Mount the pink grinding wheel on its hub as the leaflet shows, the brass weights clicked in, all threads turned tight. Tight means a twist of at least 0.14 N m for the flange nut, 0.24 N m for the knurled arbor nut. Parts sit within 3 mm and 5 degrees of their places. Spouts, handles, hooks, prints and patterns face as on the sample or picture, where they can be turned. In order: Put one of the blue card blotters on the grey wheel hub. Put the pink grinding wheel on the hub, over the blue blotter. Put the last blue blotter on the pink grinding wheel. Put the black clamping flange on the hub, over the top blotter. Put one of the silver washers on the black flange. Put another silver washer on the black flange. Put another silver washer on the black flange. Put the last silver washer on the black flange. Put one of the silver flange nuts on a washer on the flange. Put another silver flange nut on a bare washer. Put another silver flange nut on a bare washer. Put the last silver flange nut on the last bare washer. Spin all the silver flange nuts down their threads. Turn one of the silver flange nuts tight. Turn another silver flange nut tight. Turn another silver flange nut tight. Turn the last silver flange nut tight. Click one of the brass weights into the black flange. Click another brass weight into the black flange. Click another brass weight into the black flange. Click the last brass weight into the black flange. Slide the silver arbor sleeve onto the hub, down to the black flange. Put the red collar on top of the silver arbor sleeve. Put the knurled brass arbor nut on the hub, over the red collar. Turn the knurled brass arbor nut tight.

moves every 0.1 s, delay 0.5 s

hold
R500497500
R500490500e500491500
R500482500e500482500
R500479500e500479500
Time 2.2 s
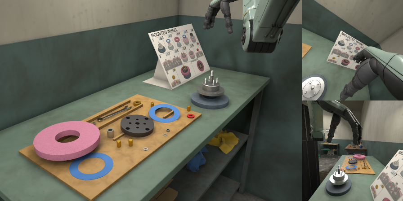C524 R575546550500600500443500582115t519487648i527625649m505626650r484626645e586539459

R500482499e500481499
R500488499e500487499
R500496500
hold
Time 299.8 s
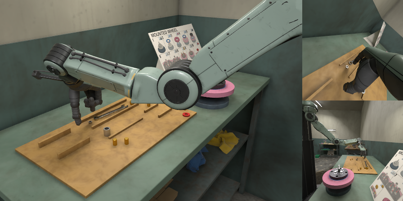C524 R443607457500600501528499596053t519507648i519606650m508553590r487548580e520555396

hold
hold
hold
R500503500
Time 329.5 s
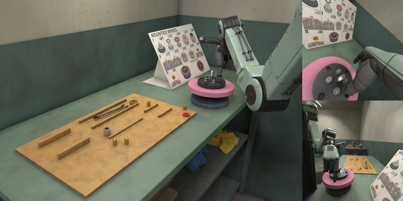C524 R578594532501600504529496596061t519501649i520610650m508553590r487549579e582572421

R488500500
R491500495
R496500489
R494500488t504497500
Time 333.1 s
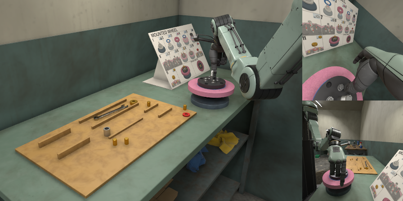C524 R575594542501600504529496596058t515504649i520610650m508553590r487549579e580567429

R495501486t498489499
R488500491t501490499
R486501495t503493500
R494500494t503498500
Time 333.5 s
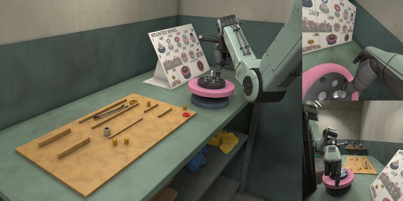C524 R580594541501600504529496595055t520507649i520610650m508553590r487549579e583568428

R503500490t502502501
R505500492t501505501
Rt501505501
Rt500504500
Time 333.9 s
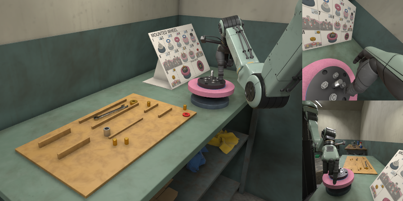C524 R579594535501600504529496596063t516499648i520610650m508553590r487549579e583571424

hold
hold
hold
hold
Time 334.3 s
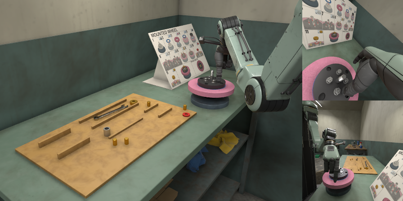C524 R578594532501600504529496596063t519499649i520610650m508553590r487549579e582572421

R493500500
R487500500
R491500495
R496500489
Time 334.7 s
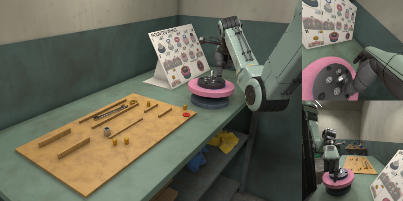C524 R578594532501600504529496596059t519502649i520610650m508553590r487549579e582572421

R494500487t504497500
R490500491t505496500
R486500498t506495500
R485500504t507497500
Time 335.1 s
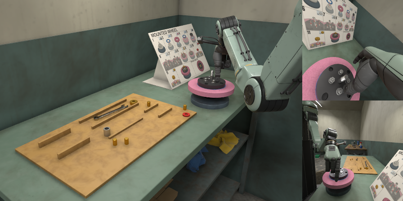C524 R576594532501600504529496596058t517503648i520610650m508553590r487549579e581572422

R490500510t508501501
R496500514t505503501
R495500512t502504501
R490500508t498502500
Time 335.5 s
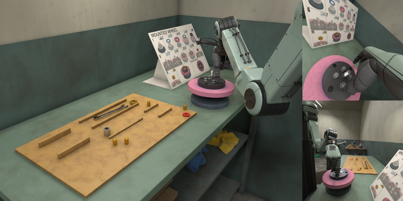C524 R574594528501600504529496596058t515504648i520610650m508553590r487549579e581574418

R486499504t497502500
R485499502t499503500
R487500505
R491500510t505505501
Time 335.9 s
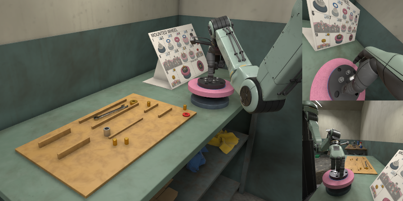C524 R569594531501600504529496596062t522499648i520610650m508553590r487549579e579572421

R498500513t505507501
R505499513t502508501
R511500508t499508501
R513500503
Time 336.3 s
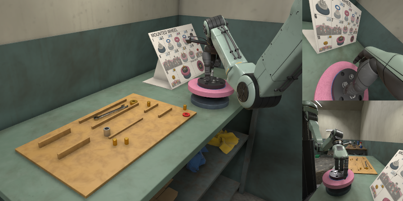C524 R564594534501600504529496596063t516499648i520610650m508553590r487549579e577570424

R512500505t496502500
R510500510t495500500
R505500514t497498499
R502500514t497499500
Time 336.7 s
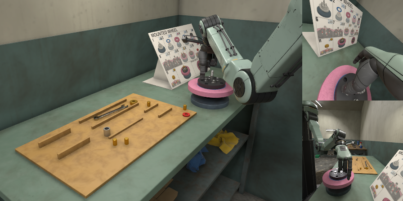C524 R562594538501600504529496596059t523503649i520610650m508553590r487549579e575568427

R505500512
R510500508t496501500
R514500502
R515500496t494501499
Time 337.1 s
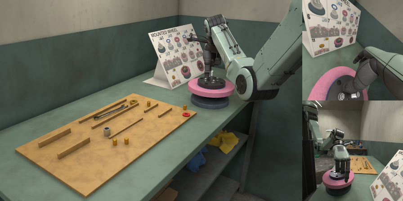C524 R567594541501600504529496596057t521505649i520610650m508553590r487549579e577566429

R512500491t490500499
R508500487t490496499
R507501486t494493499
R510500489t499495500
